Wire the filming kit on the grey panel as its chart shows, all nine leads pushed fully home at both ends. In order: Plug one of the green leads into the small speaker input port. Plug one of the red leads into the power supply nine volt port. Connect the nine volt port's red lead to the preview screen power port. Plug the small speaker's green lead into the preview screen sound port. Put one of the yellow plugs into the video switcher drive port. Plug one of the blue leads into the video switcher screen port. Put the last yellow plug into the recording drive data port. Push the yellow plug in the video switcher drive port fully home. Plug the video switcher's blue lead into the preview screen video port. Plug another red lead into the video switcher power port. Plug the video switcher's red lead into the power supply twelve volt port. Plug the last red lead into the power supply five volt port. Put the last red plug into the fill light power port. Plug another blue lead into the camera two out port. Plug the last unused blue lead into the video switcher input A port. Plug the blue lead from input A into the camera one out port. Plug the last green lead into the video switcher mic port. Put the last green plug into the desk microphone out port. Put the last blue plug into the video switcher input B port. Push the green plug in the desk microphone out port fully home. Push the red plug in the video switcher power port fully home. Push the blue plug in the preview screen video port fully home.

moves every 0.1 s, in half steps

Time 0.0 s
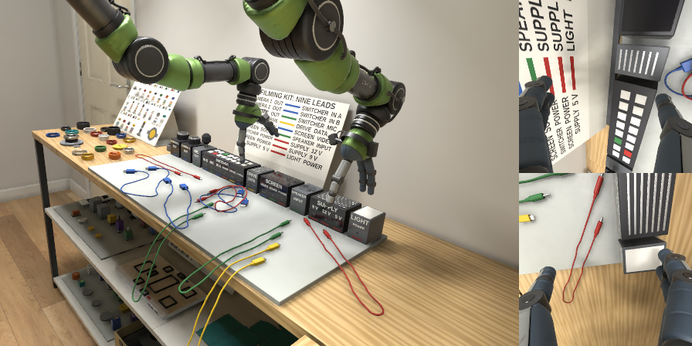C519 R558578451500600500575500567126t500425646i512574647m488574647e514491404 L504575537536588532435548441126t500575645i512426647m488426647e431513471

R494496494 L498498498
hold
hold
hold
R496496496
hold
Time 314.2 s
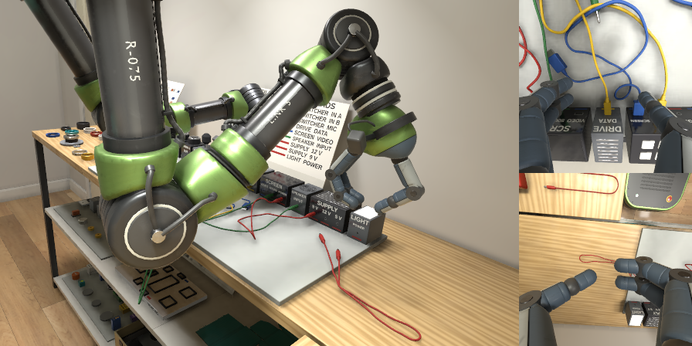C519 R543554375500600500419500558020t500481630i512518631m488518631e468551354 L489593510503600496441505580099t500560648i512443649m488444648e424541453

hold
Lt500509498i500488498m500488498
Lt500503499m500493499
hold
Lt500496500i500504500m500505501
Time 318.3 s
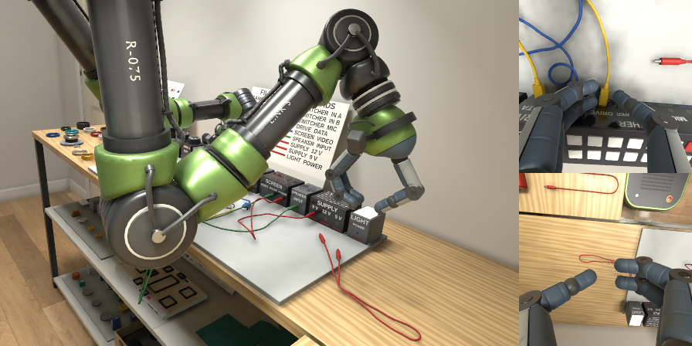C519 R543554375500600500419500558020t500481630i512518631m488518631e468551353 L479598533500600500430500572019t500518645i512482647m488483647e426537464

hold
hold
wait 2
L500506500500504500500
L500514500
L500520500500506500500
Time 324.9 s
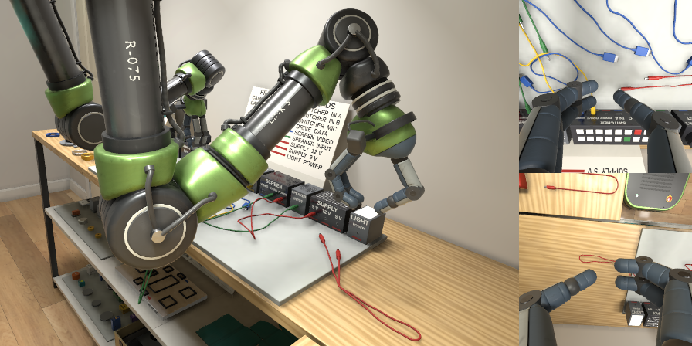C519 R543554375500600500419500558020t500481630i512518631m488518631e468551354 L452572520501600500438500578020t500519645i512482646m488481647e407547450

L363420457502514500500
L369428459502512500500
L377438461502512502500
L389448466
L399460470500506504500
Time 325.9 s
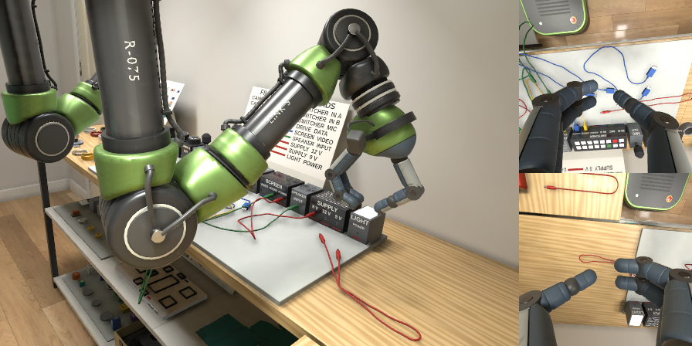C519 R543554375500600500419500558020t500481630i512518631m488518631e468551354 L416555509500600501445500583020t500519645i512482646m488481647e390551435

hold
hold
hold
hold
L506502496502492494500t500503500i500497500m500498500
L514504495507484486500
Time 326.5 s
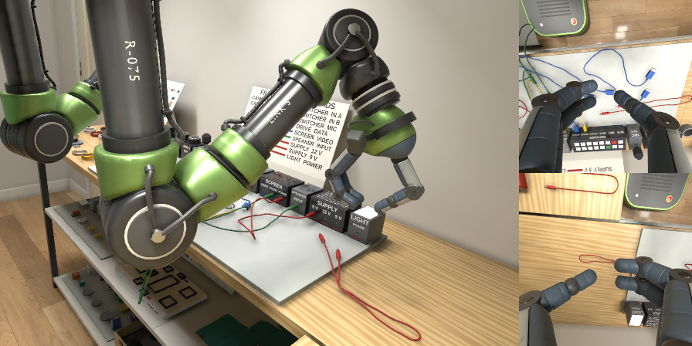C519 R543554375500600500419500558020t500481630i512518631m488518631e468551354 L415555508501600501443500582022t500520645i512481646m488481647e390551435

L522508491511476478500m500498500
L530510489515468473500
L538512487517460465500
L545514486518452457500
L547516484514446450500
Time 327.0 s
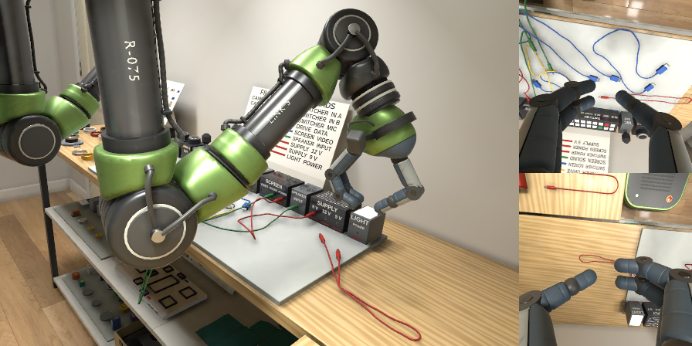C519 R543554375500600500419500558020t500481630i512518631m488518631e468551354 L423557507521597513426507567025t500522645i512479646m488479647e386551429

L549518482512442448500
L551522482506440446500
L551524480502440446500
L549524482498438446500
L549524482494438446500
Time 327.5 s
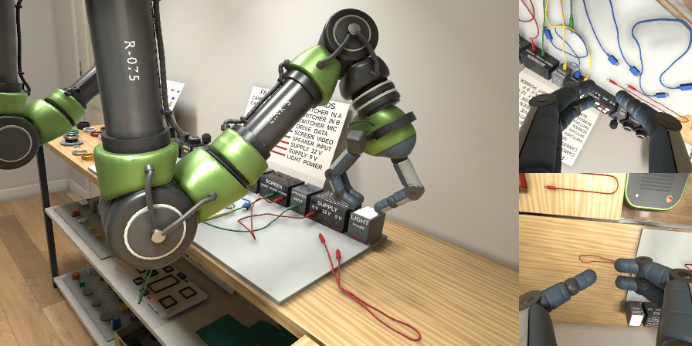C519 R543554375500600500419500558020t500481630i512518631m488518631e468551354 L433561504544584530412534534025t500522645i512479646m488479647e380551421

L549524482490438448500
L547524482486438447500
L547522484482436449500
L545520486480436451500
L544520488476434453500
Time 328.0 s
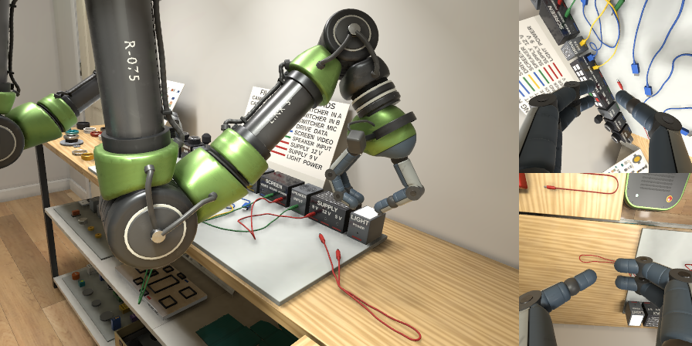C519 R543554375500600500419500558020t500481630i512518631m488518631e468551354 L443566501555571544424564493025t500522645i512479646m488479647e376550417

L542520488472434455500
L542520488467434459500
L542520488465434461500
L544518490463434465500
L544520490461434469500
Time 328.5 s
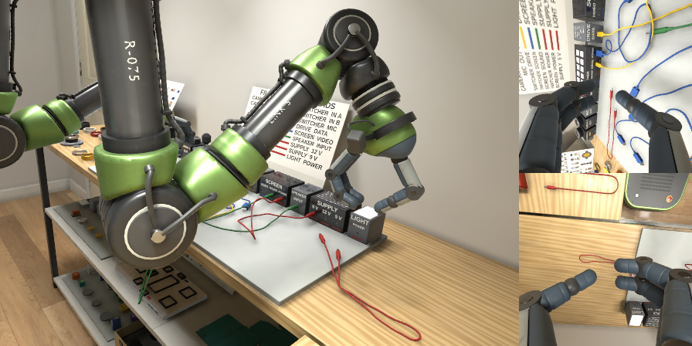C519 R543554375500600500419500558020t500481630i512518631m488518631e468551354 L452570499551567554456574450025t500522645i512479646m488479647e376550418

L544520490457436472500
L544522488455436474500
L546522488453436478500
L549524486453436484500
L549524486450436488500
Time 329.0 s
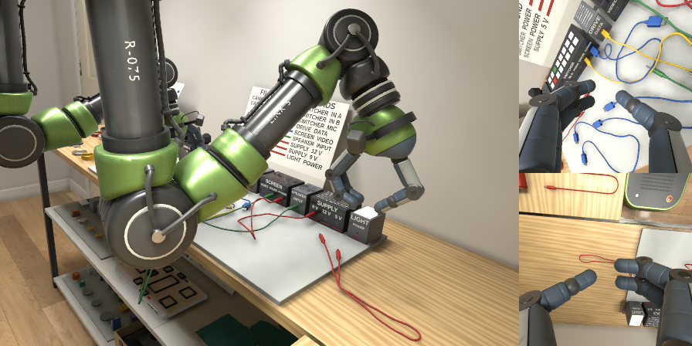C519 R543554375500600500419500558020t500481630i512518631m488518631e468551354 L461574497538576552496558419025t500522645i512479646m488479647e382551425

L549524484450436492500
L549524484448436496500
L549524484450436500500
L551524484450434502500
L551526486452434504500
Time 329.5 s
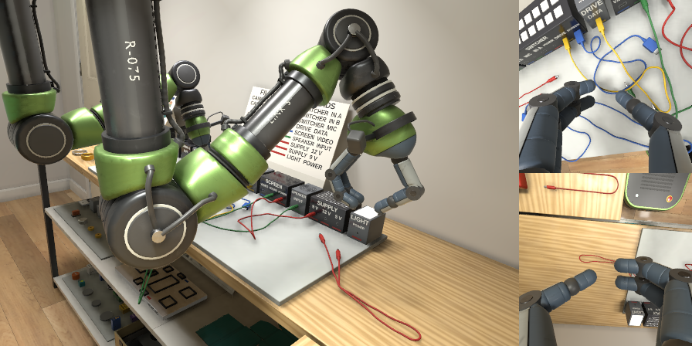C519 R543554375500600500419500558020t500481630i512518631m488518631e468551354 L471580494519591537535529411025t500522645i512479646m488479647e391551434

L551528486454432504500
L552530488458432506500
L552532488462430507500
L552532488466432505500
L548532490472436503500
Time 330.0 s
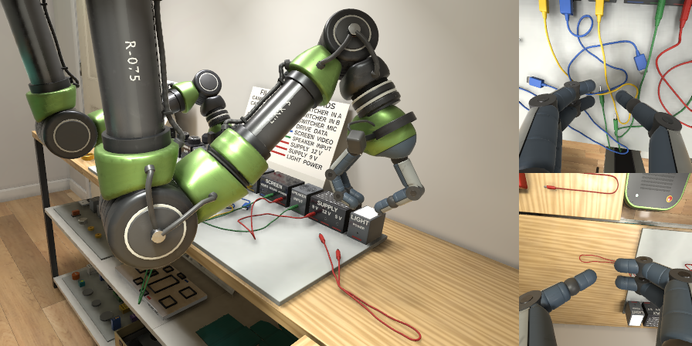C519 R543554375500600500419500558020t500481630i512518631m488518631e468551354 L481586491503599516572509431025t500522645i512479646m488479647e401550442

L546532490476442501500
L542528492480448499500
L536526493484454497500
L532522497488462498500
L526520497490468498500
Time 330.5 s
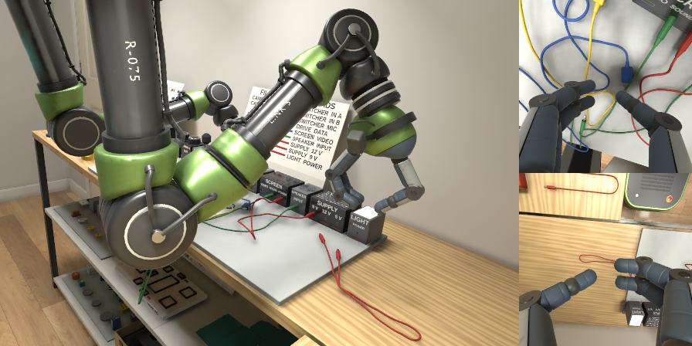C519 R543554375500600500419500558020t500481630i512518631m488518631e468551354 L489592490499600503590502457025t500522645i512479646m488479647e405549444

L520514497492476498500
L514510497494482498500
hold
hold
hold
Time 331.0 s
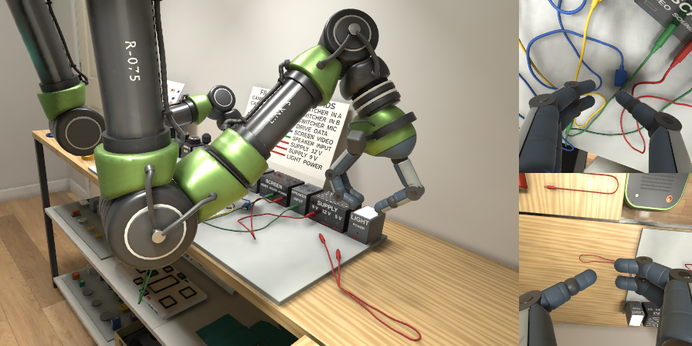C519 R543554375500600500419500558020t500481630i512518631m488518631e468551354 L492594490500600500594500467025t500522645i512479646m488479647e406549444

hold
L500508506500498500500
L502518512
L503530514
L504536512
L502534508
